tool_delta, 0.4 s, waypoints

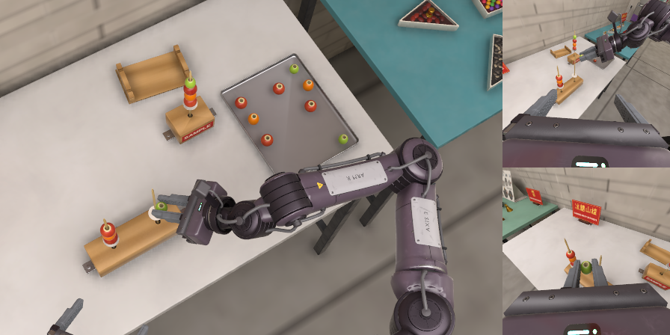R -53 1313 447, -79 55 27, 32 -1 95, 21. L -128 1231 216, 35 55 76, 93 -8 -36, 110. Base. Camera 2405, 8 92 38, 100 -9 0

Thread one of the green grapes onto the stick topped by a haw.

R541445520504500498498 L500500500 B500500500
